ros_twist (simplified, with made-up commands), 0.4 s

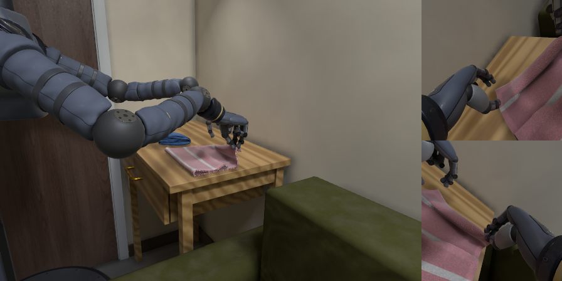R 669 -199 877, 27 3 -96, 96 12 27, 0, tips 15 32 124, 25 45 124, 6 46 125, -10 43 56, -22 42 51. L 708 1 859, 7 -2 -100, -94 33 -7, 42, tips 15 -18 124, 24 -75 126, 6 -75 126, -10 -40 66, -22 -40 58. Base. Camera 218 -963 1144, 41 87 -28, 91 -42 0

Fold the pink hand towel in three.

right_twist: {linear: {x: 0.000, y: 0.000, z: 0.000}, angular: {x: 0.00, y: 0.00, z: 0.00}}
right_gripper: {position: 0.000}
right_thumb: {thumb_x: 0.000, thumb_y: 0.000, thumb_z: 0.000}
right_index: {index_x: 0.000, index_y: 0.000, index_z: 0.000}
right_middle: {middle_x: 0.000, middle_y: 0.000, middle_z: 0.000}
right_ring: {ring_x: 0.000, ring_y: 0.000, ring_z: 0.000}
right_little: {little_x: 0.000, little_y: 0.000, little_z: 0.000}
left_twist: {linear: {x: 0.014, y: -0.008, z: -0.059}, angular: {x: 0.00, y: 0.04, z: -0.04}}
left_gripper: {position: 0.040}
left_thumb: {thumb_x: 0.000, thumb_y: -0.003, thumb_z: 0.002}
left_index: {index_x: 0.000, index_y: 0.000, index_z: 0.000}
left_middle: {middle_x: 0.000, middle_y: 0.000, middle_z: 0.000}
left_ring: {ring_x: 0.000, ring_y: 0.000, ring_z: 0.000}
left_little: {little_x: 0.000, little_y: 0.000, little_z: 0.000}
cmd_vel: {linear: {x: 0.000, y: 0.000}, angular: {z: 0.000}}
